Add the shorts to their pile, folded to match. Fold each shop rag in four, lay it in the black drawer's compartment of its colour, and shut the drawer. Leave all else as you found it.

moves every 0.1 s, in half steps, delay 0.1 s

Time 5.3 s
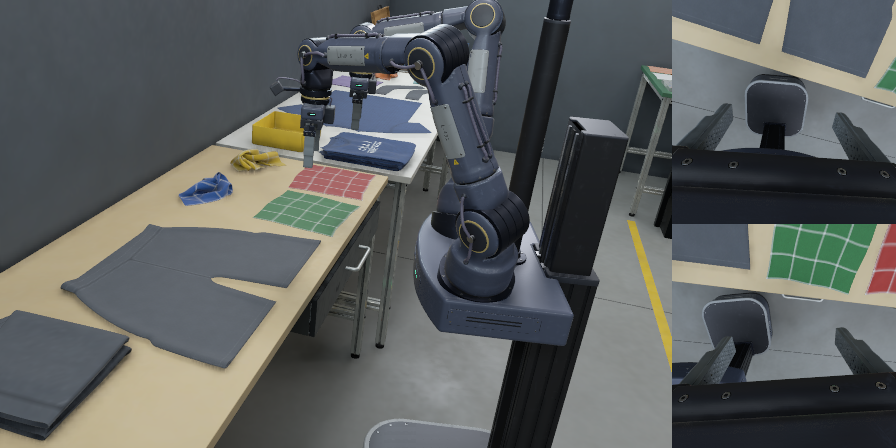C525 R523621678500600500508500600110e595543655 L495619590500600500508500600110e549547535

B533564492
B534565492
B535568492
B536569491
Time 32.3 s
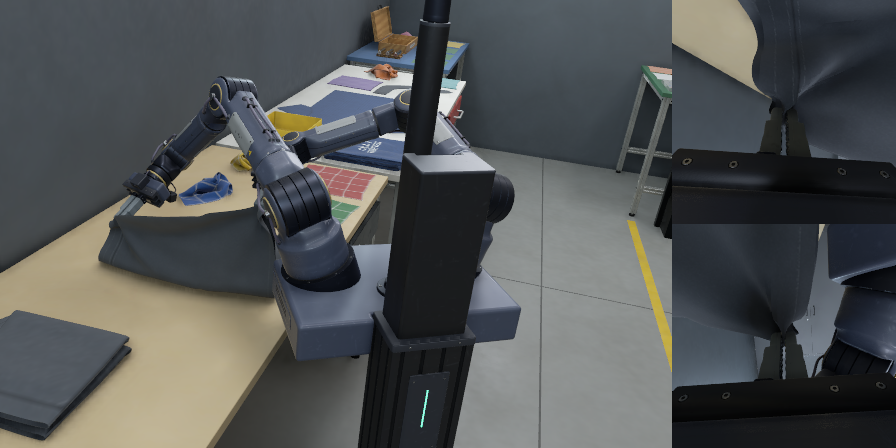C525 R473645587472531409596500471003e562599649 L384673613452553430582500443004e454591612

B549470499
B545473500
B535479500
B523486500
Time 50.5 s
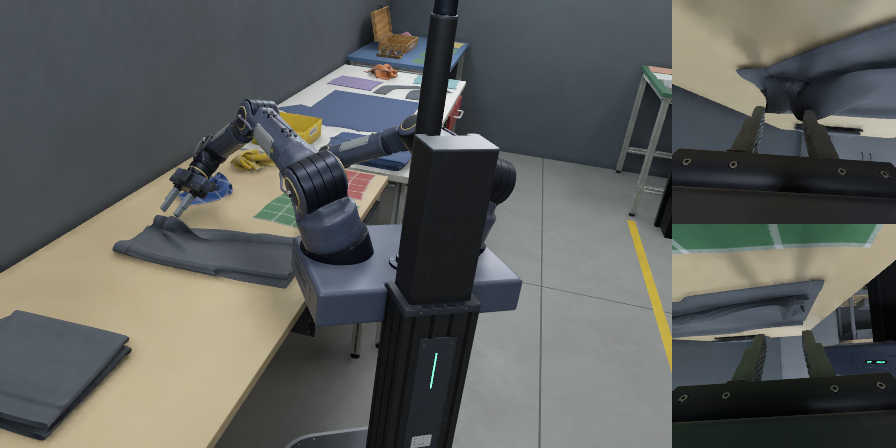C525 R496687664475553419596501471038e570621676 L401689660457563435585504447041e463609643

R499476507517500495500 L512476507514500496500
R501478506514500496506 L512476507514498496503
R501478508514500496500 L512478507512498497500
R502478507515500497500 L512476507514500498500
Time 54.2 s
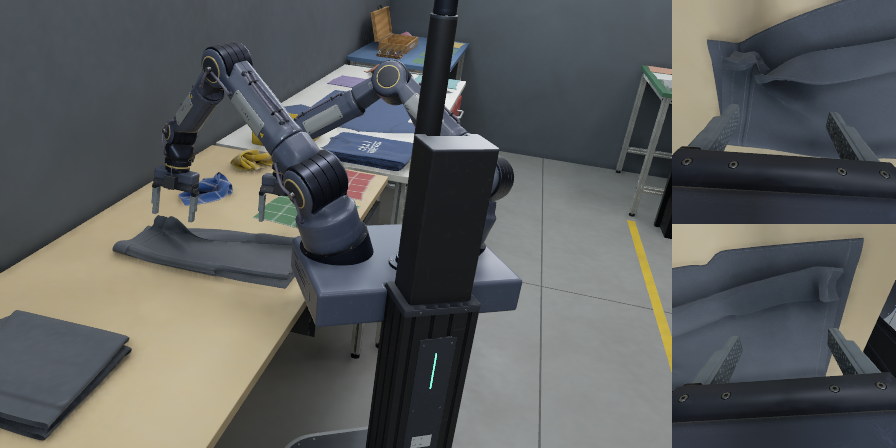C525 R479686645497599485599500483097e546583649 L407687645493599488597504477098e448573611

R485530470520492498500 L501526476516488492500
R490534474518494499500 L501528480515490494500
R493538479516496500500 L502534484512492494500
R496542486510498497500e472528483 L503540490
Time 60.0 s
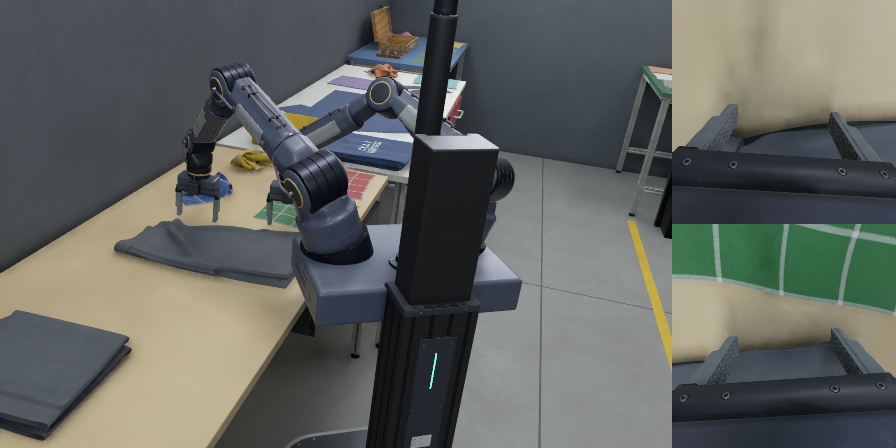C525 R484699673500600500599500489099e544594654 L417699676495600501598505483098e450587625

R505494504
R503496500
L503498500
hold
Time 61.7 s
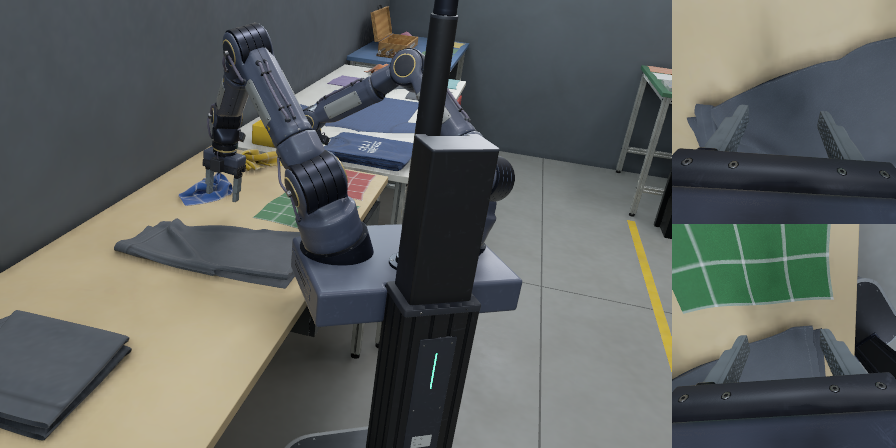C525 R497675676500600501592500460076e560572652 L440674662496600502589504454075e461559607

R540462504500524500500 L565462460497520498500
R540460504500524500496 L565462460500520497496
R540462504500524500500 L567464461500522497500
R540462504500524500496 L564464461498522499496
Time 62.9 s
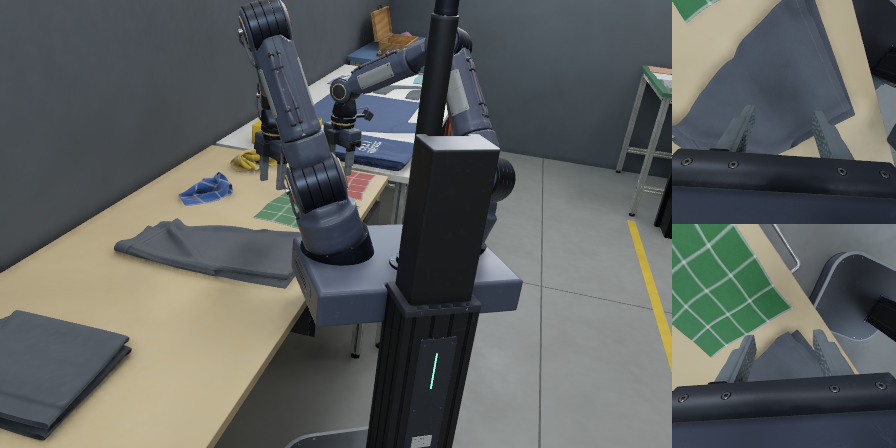C525 R517655679500600500566500425061e576557644 L474655642499600500565501424061e472545582

R501500498500500500497 L501498498500500500500
hold
R501500498500500500497
R501498498500500500497
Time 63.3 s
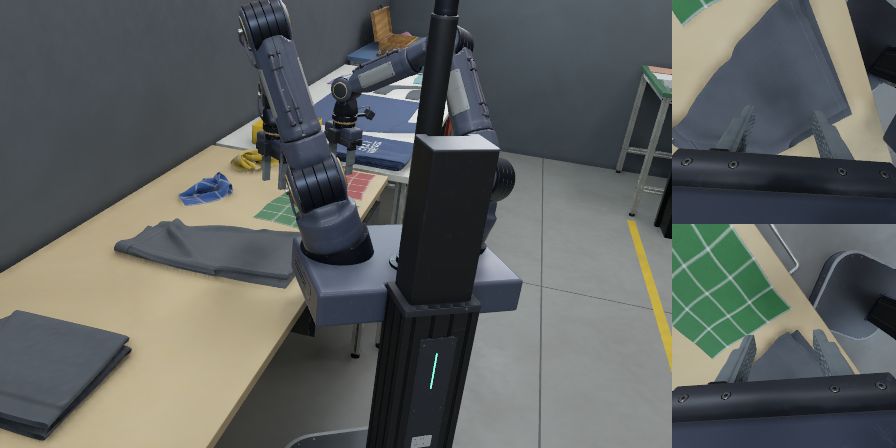C525 R518655679500600500565500424059e576557644 L474655641500600500565500424061e472545582

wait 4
L501500498
hold
hold
hold
B501500503
B504500513
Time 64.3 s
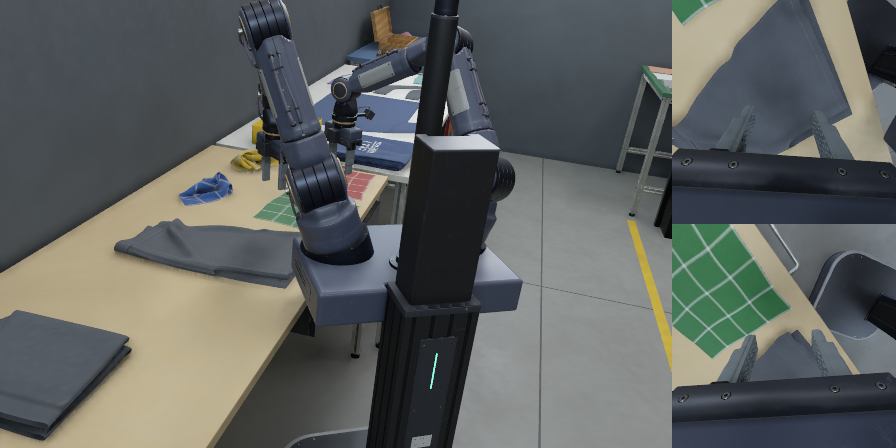C525 R518655679500600500565500424058e576557645 L474655641500600500565500424061e472545582

B508499527
B512499542
B515499553
B518500563
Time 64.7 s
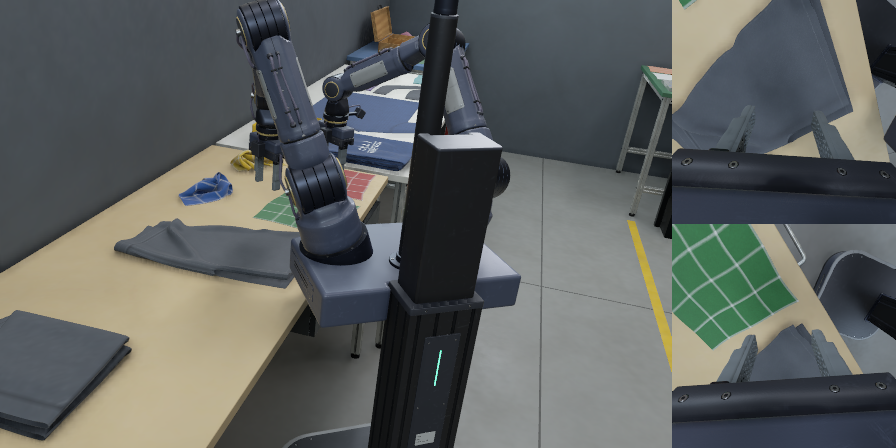C525 R510655679500600500571500429058e570557649 L469655638500600500570501429061e470545579

B520500570
B521499576
B522499579
B521499577
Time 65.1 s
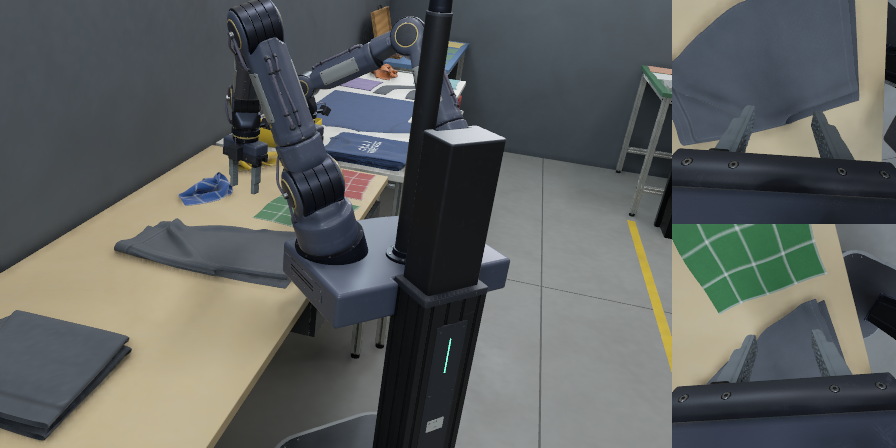C525 R483655675500600500585500447058e547557659 L453655626500600500584500446061e468545567

B521500574
B518500565
B516500555
B512499543
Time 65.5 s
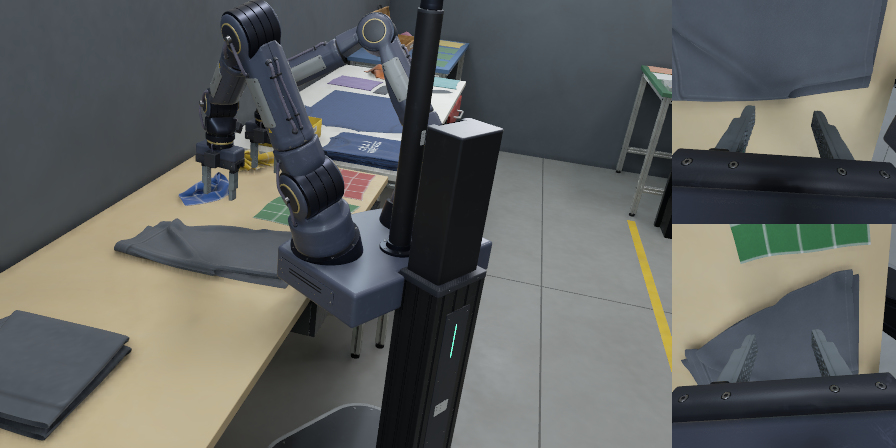C525 R463655667500600500593500463058e531557663 L442655614500600500593500462061e467545559

B508499530
R504498501 B504499515
hold
hold
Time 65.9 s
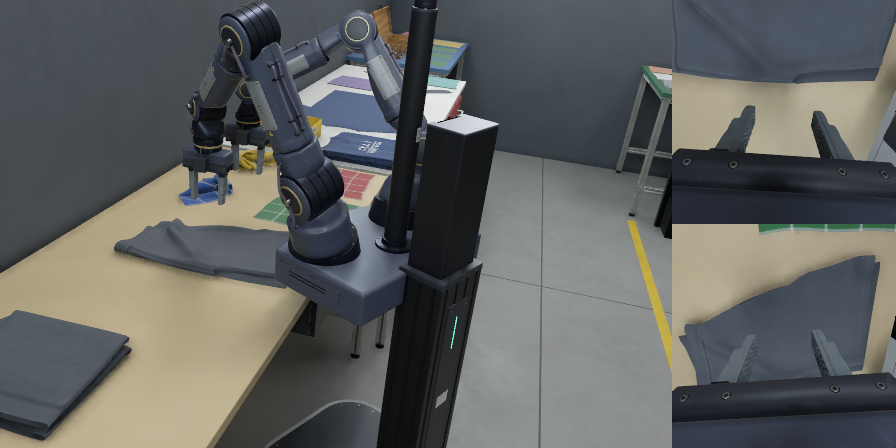C525 R454655661500600500596500472058e522557664 L438655606500600500596500471061e468545555

hold
hold
R503514500 L502514501
R503530500 L503530502
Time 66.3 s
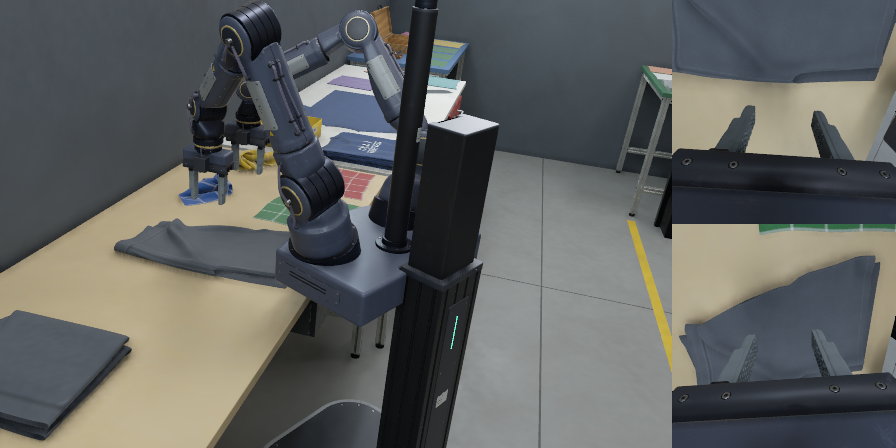C525 R454655662500600500596500472058e522557664 L438655607500600500596500471061e468545555

R504546501 L505546504
R504554501 L506554505500500500497
R504562501 L506562505
R502564501 L505562507
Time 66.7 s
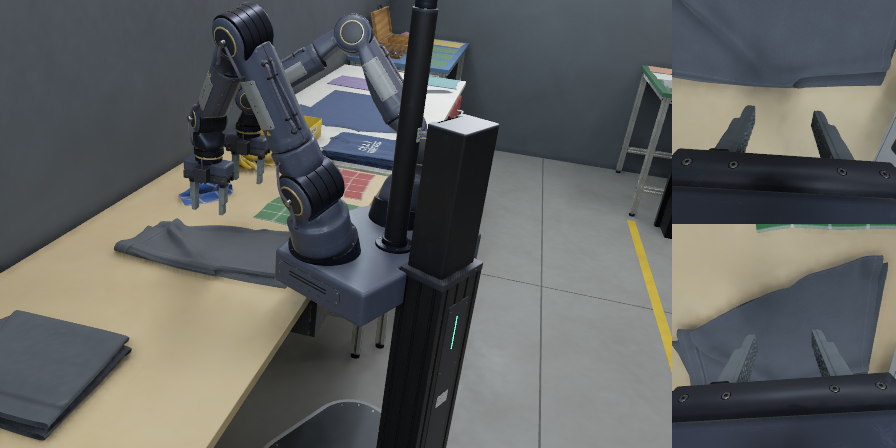C525 R454665662501600500596500472058e517561665 L438665608500600500596500471061e461548563

R504568501 L505566507
R504568501 L506566505
R504566501 L506566505
R504564501 L505564507
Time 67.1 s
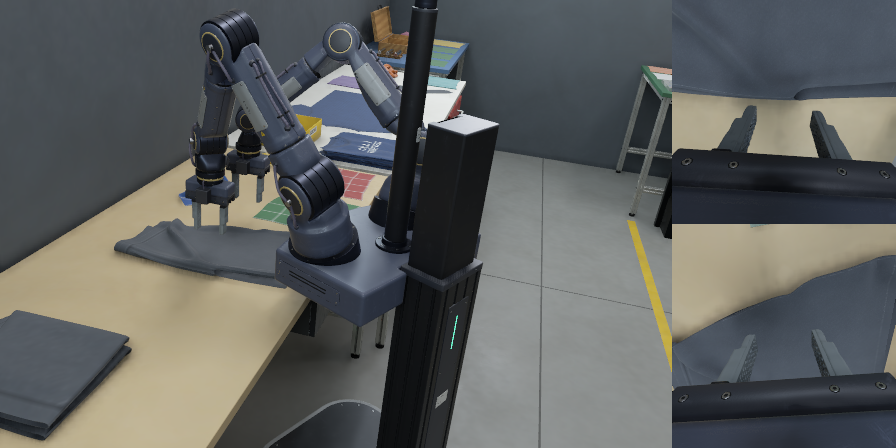C525 R455678662501600500596499471058e512566665 L439678609500600500596500471058e455552571

R504566501 L505564507
R503564500 L505564507500498500500
R503558500e474538510 L506558505
R504552501 L505552504
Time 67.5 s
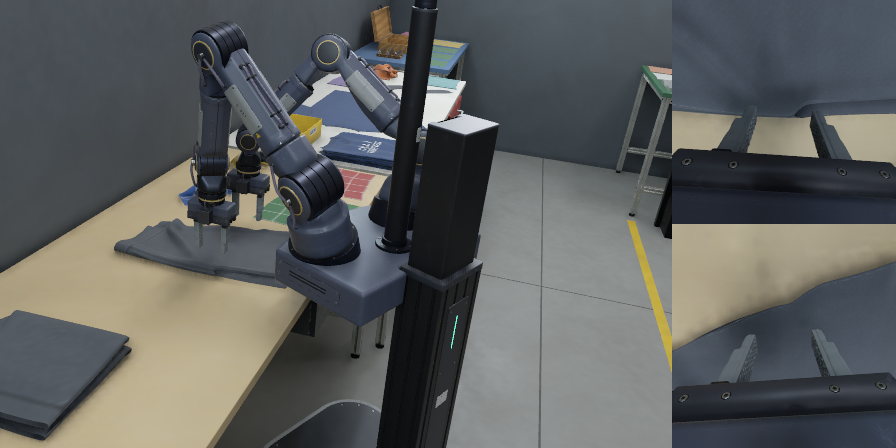C525 R455691662501600500596499472058e506573665 L439691610500600500596500471058e448560583

R504542501 L505542504
R503532500 L503532502
R501518498 L502516501
hold
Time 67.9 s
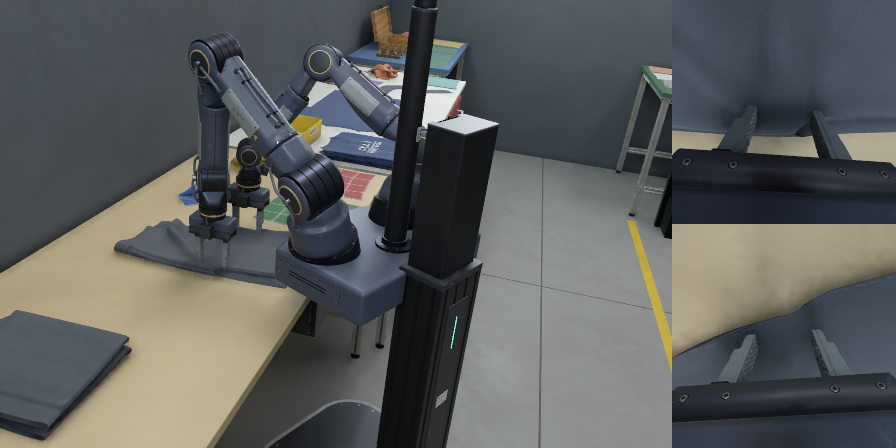C525 R455701662501600500596499472058e502579666 L440701611500600500596500472058e445566592

L503498500
hold
hold
R502502501 L503502500
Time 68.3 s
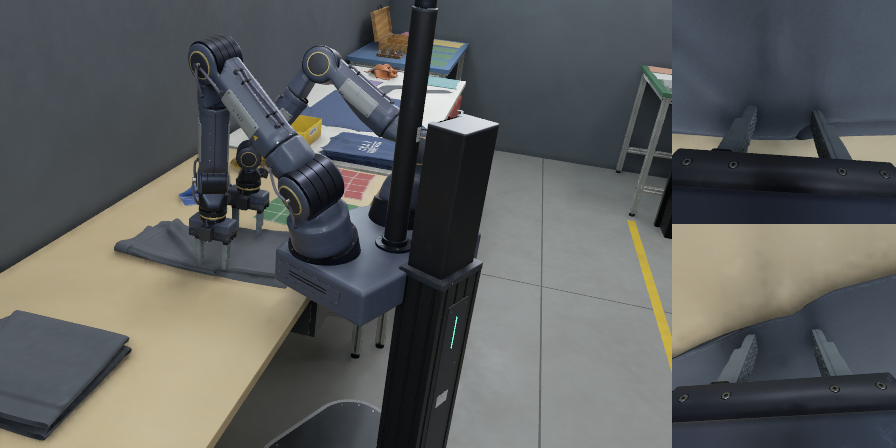C525 R455702662500600500596500471058e501580666 L440702611500600500596500472058e445567592

R502504501 L503504500
R503506500 L502506501
R503506500 L500504500
R503508500 L501504498
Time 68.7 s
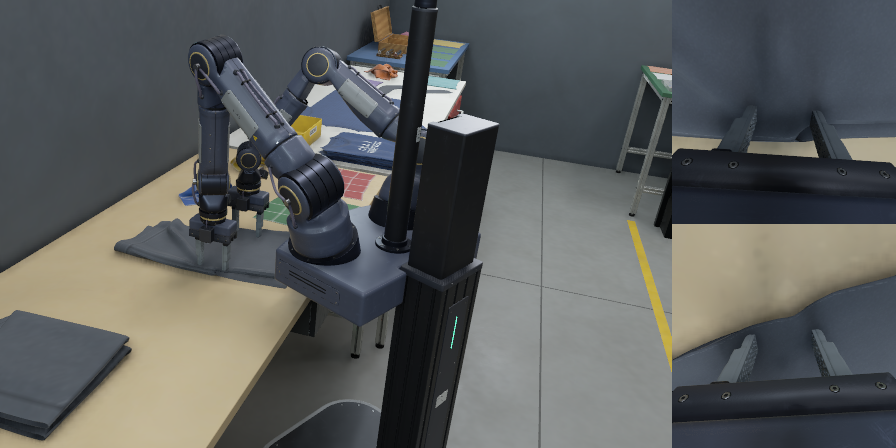C525 R455703662500600500596500471058e501580666 L440703611500600500596500472058e445568593

R503508500500500500497 L501504498
R503508500 L503506500
L503506500
R503506500500500500496
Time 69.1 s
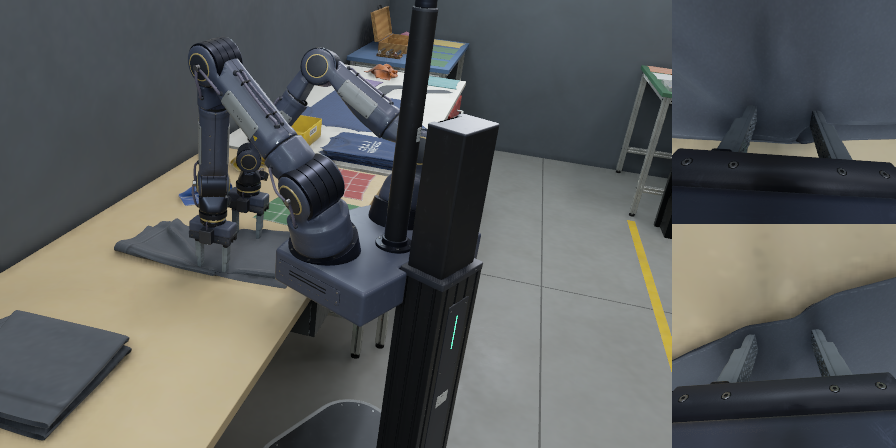C525 R455704662500600500596500471058e500581666 L440704611500600500596500472058e444568594

hold
R503506500500500500503
hold
hold
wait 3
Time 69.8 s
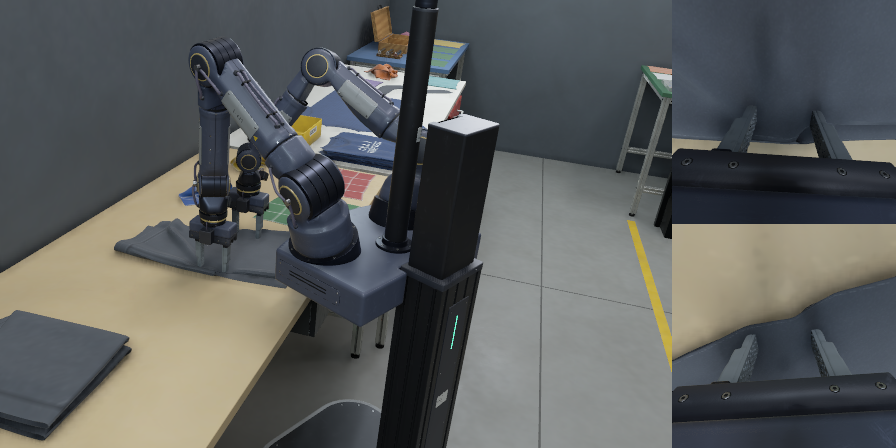C525 R455704662500600500596500471058e500581666 L440704611500600500596500472058e445569595

hold
R503506500500500500493 L501504498500500500493
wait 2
L503504500498500499504
hold
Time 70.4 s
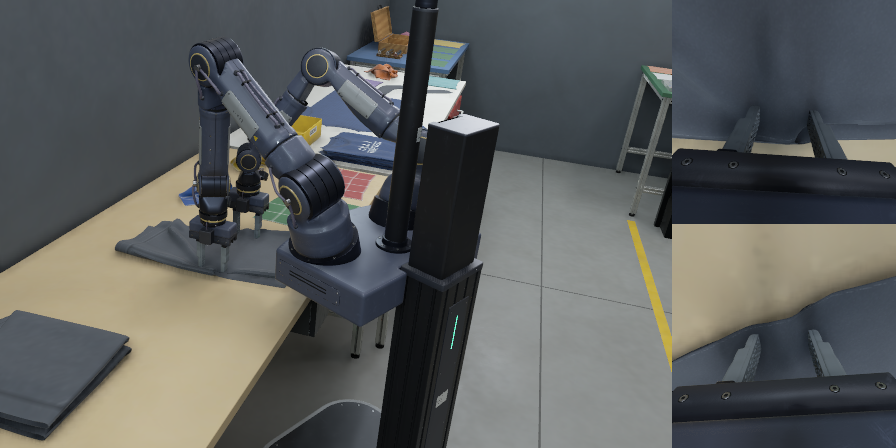C525 R455704662500600500596500471051e500581666 L440704611500600500596500472052e445569595

hold
R504504498500500500496 L501504498500500500496
hold
R503506500 L503506500500500500495
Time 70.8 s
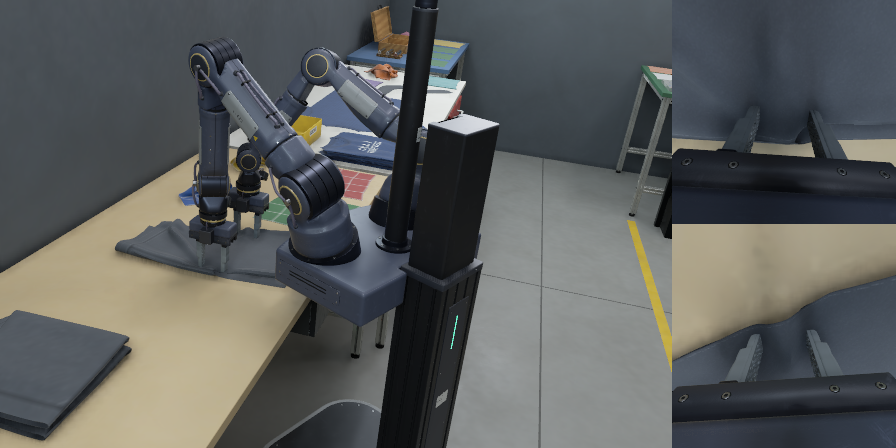C525 R455704662500600500596500471047e500581666 L440704611500600500596500472052e445569595

hold
R503506500500500500494 L504504498500500500494
hold
hold
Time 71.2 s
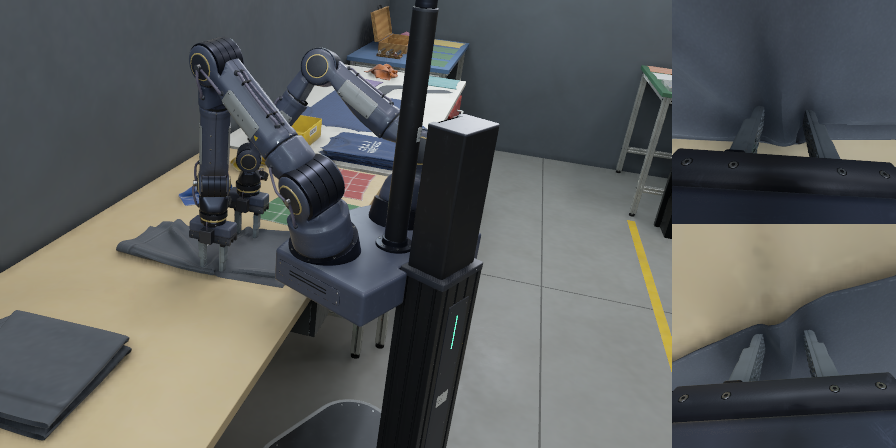C525 R455704662500600500596500471042e500581666 L440704611499600500596501472042e445569595

hold
R503504500500500500495 L501504498498500499495
hold
R506506499
hold
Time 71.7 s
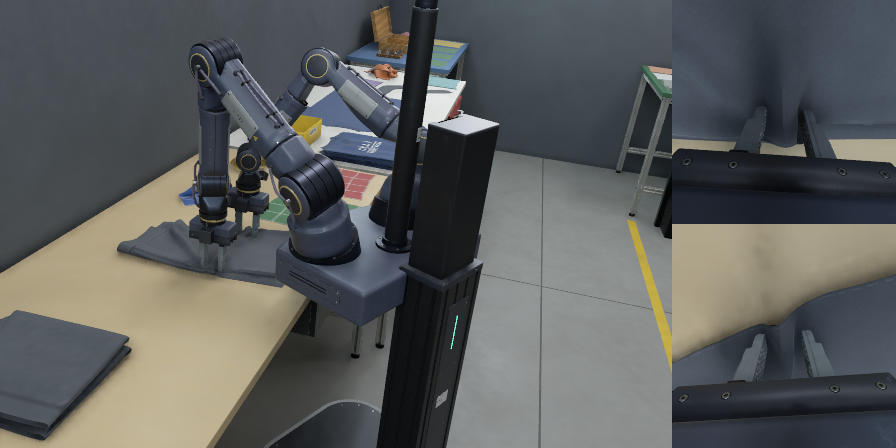C525 R455704662500600500596500471037e500581667 L440704611500600500596500472038e445569595

R503506500500500500495 L501506498500500500495
R503506500
L502504497
hold
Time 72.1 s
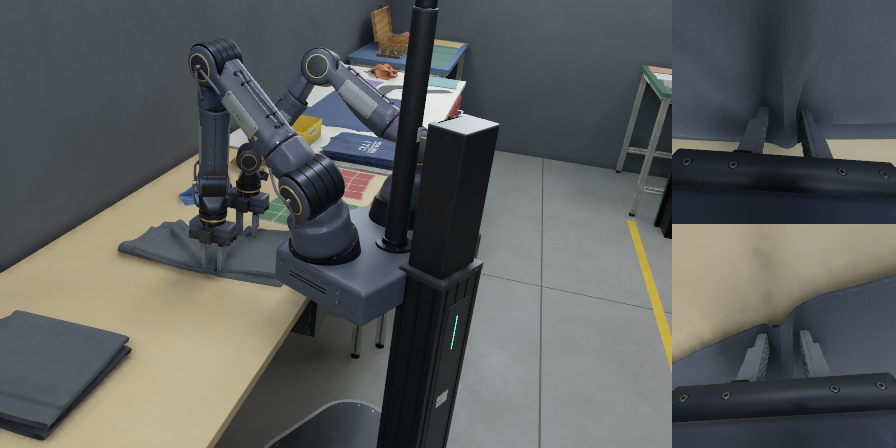C525 R455704662500600500596500471033e500581667 L440704611500600500596500471033e444569595

R503506500500500500494 L502506497500500500495
hold
L504504498
hold
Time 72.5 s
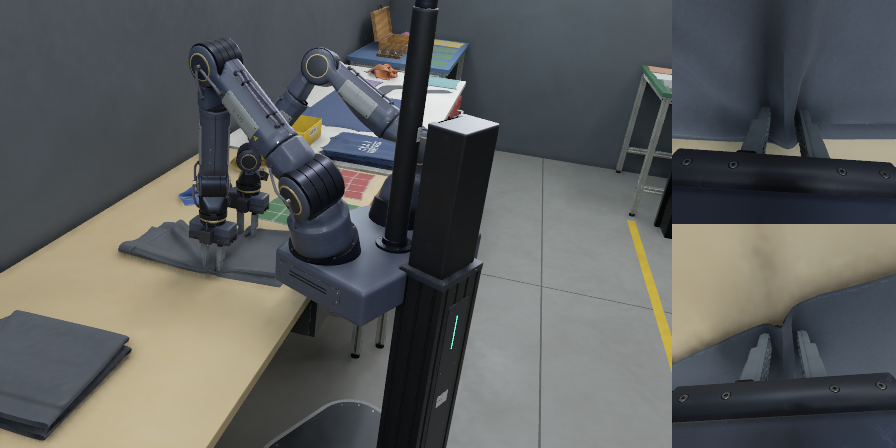C525 R455704662500600500596500471028e500581667 L440704611499600500596501471029e445569595

R503506500500500500495 L502504497498500499494
hold
L501506498
L502506497500500500500
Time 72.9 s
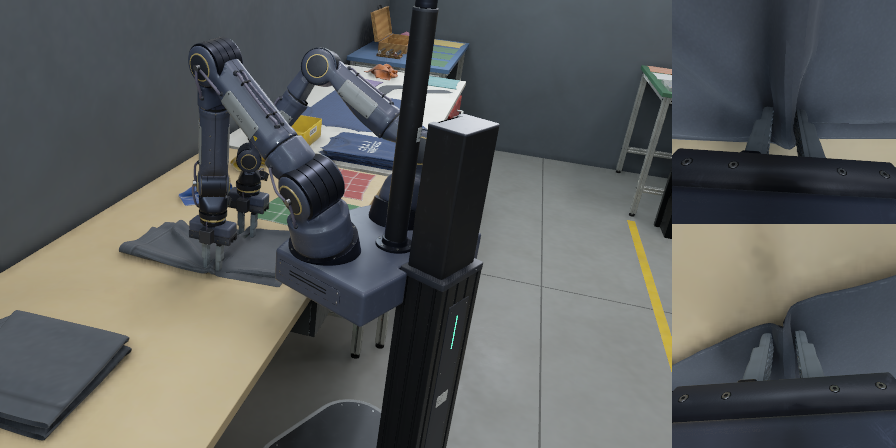C525 R455704662500600500596500471024e500581667 L440704611500600500596500471023e444569594

R503504500500500500494 L502504497500500500495
R503506500
hold
L504506498
R503506500500500500494 L504506498500500500494
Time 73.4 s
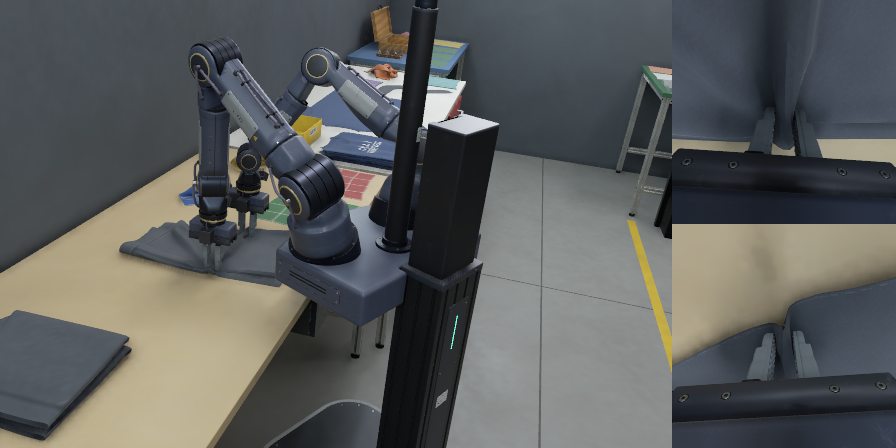C525 R455704662500600500596500471019e500581667 L440704611500600500596500471019e445569595

hold
hold
L502504497498500499500
R506506499501500498495 L502504497498500499493
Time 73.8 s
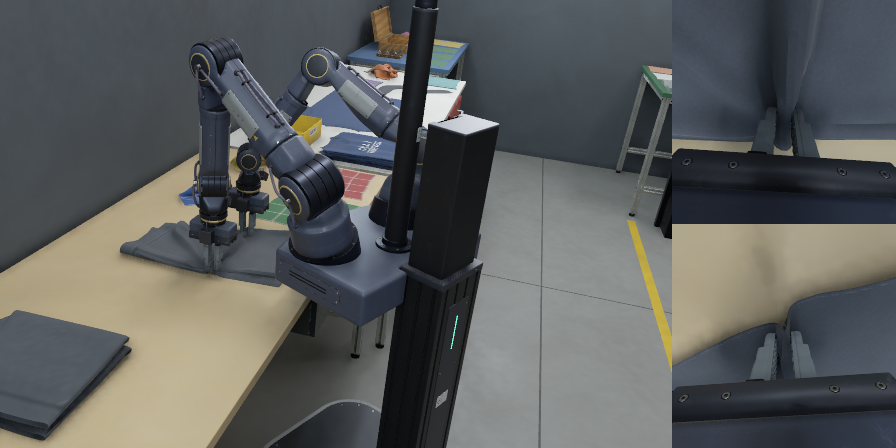C525 R455704662500600499596500472014e500581667 L440704611499600500596501471016e445568595

L502506497
hold
R506506499500500500500
R506506499500500500494
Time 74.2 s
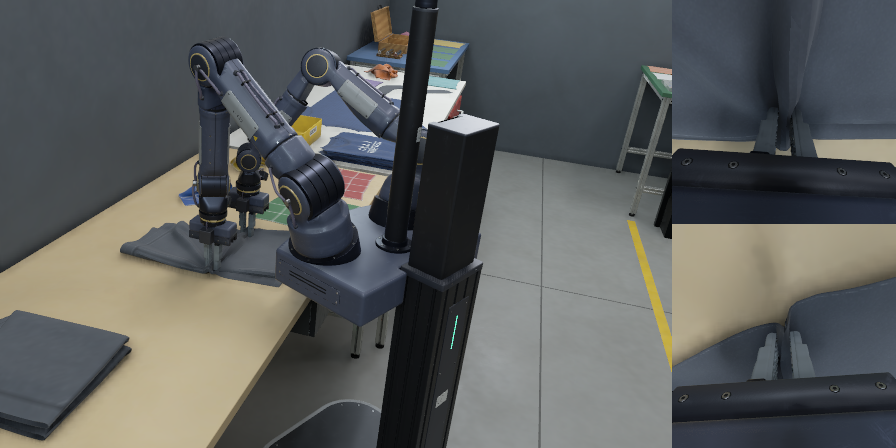C525 R455704662500600500596500472012e500581666 L440704611500600500596500471013e445569595

L502504497500500500490
hold
L501506498498500499497
R504506501501500498494
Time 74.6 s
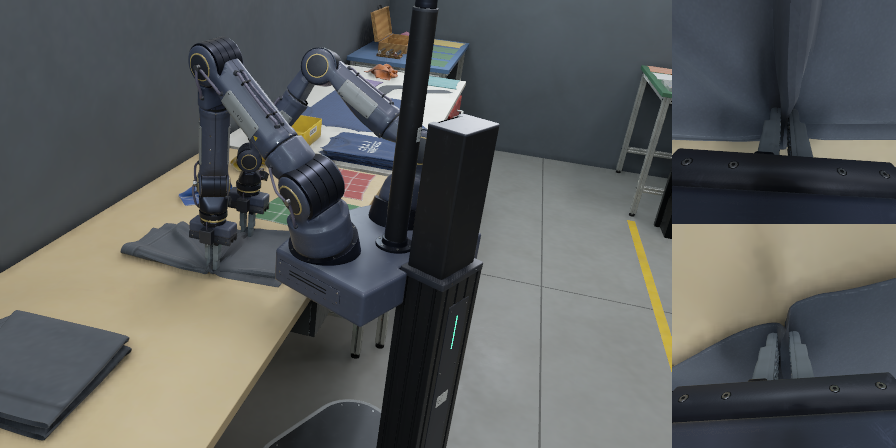C525 R455704662499600500596501472011e500581666 L440704611500600500596500471007e445568594

hold
L502504497
hold
hold
L501506498
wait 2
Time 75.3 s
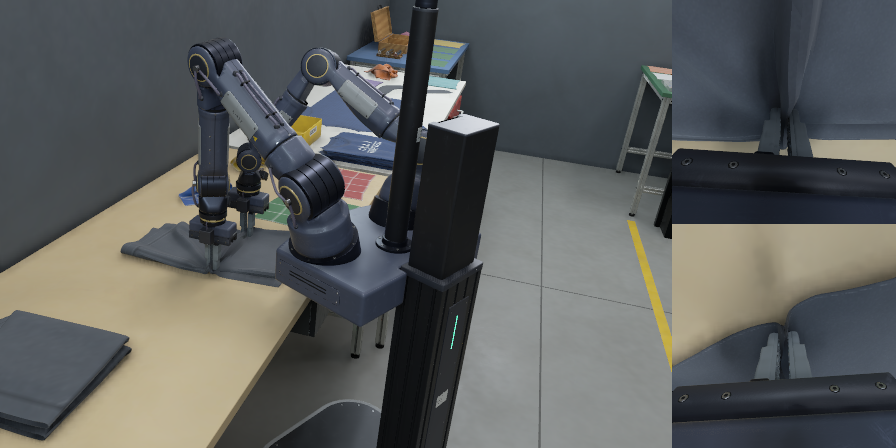C525 R455704662500600501596501472008e500581666 L440704611500600500596500471007e444569594

hold
L502504497
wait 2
R506496499 L502494497
R506484499 L502482497
R506468499 L502468497
R506460499 L504458498
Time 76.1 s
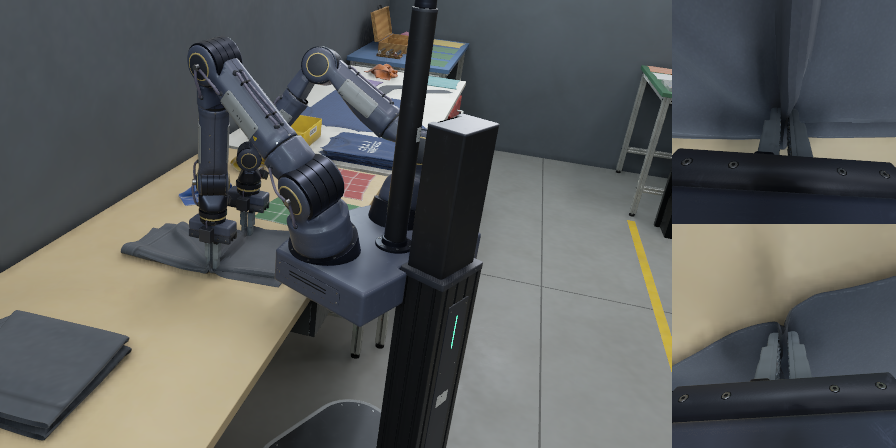C525 R455702662500600501596500472008e501580666 L440702611500600500596500471007e445567593

R504452501 L504452498
R503450500 L504450498
R503450500 L501450498
R503448500 L501448498
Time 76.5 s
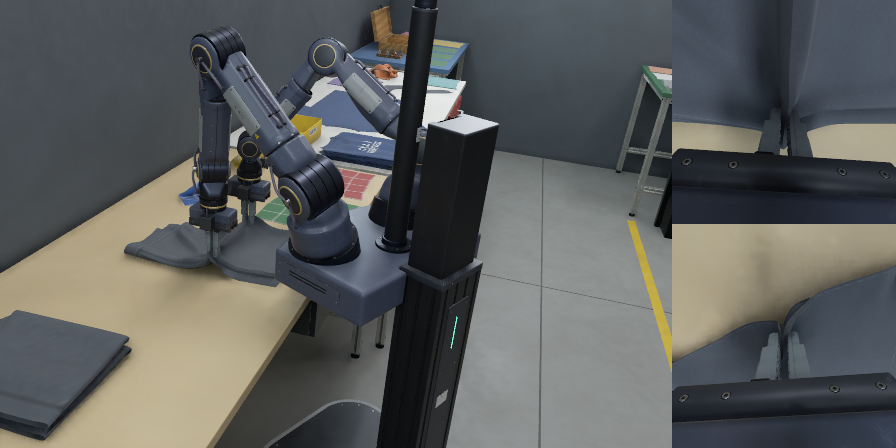C525 R455693662500600500596500472007e505574665 L440693611500600500596500471007e448561585

R504450501498502499500 L504450498
R504450501 L504450498
R504450501500500500500 L504450498
R503448500 L504450498
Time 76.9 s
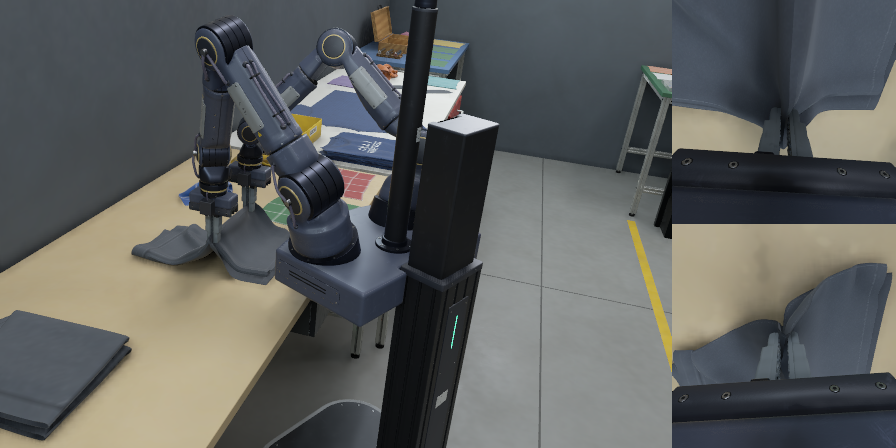C525 R456683662500600500596499471007e510568665 L440683611500600500596500471007e452555576

R503448500 L504450498
R503450500e523482506 L503450500
R503450500e523482506 L501450498
R504450501 L503448500
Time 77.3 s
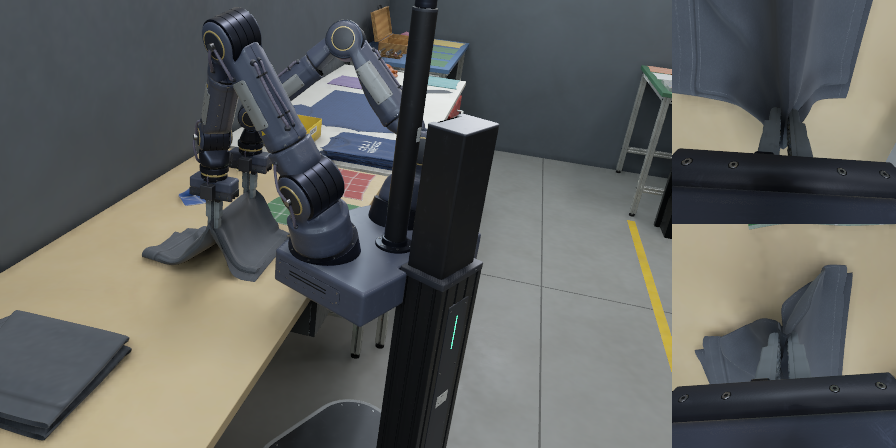C525 R456671662500600500596500471007e517562666 L441671611500600500596500471007e459549567

R504450501 L504448498
R504450501 L504448498
R503450500 L501450498
R502450501 L503450500
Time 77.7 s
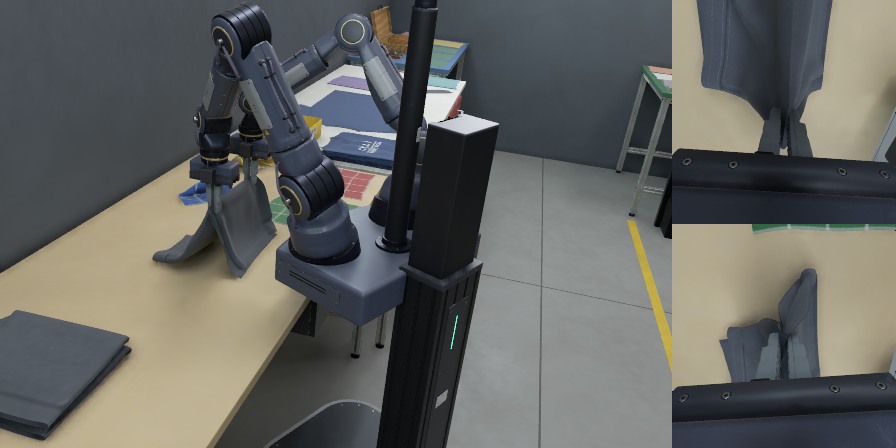C525 R456662662500600500596500472007e520558665 L441662610500600500596500471007e463547561

R503448500 L503450500
R504448501 L504450498
R504450501 L502450497
R503450500 L504448498
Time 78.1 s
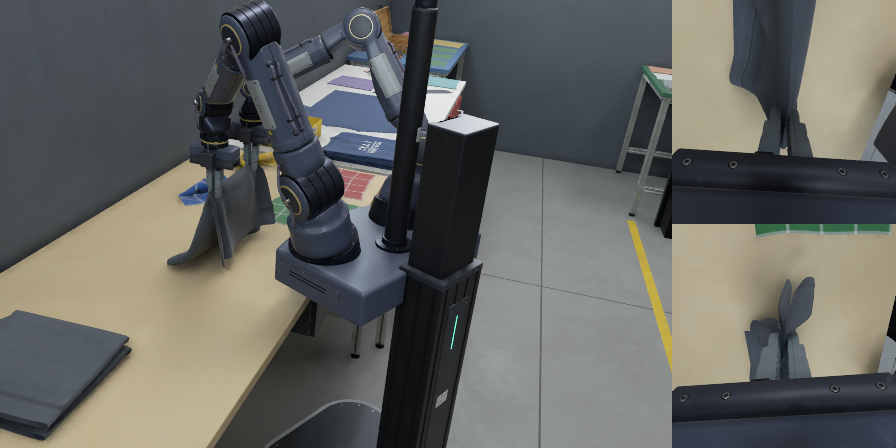C525 R456652662500600500596500472007e525555664 L441652611500600500596500471007e468545556

R503454500 L504454498
R504458501 L501458498
R504464501 L501464498
R504474501 L503474500
